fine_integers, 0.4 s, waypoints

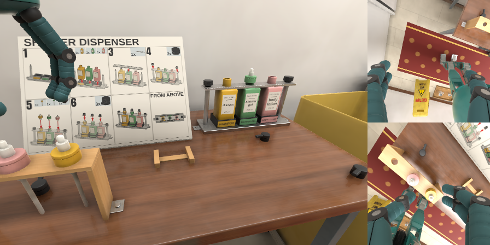R 457 40 199, 1 0 -100, 52 -86 1, 45, tips 0 -32 145, 12 31 146, -12 31 147. L 343 380 352, 0 0 -100, 0 -100 0, 126, tips 0 75 145, 12 -74 147, -12 -74 147. Base. Head -27 27. Camera 190 -42 265, 79 -40 -45, -45 -89 0
45697,4013,19930,30205,8416,56,4537,0,-3172,14549,1151,3064,14628,-1152,3086,14676,34330,37971,35170,31412,-3,-3,12610,0,7513,14545,1151,-7407,14654,-1152,-7407,14654,0,0,0,-4714,4718

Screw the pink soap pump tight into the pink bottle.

44986,7645,18327,28981,12099,132,4527,0,-3188,14548,1152,3076,14623,-1152,3057,14670,34334,37968,35095,31414,4,2,12610,0,7513,14545,1151,-7409,14653,-1151,-7409,14653,17,8,1,-4711,4718
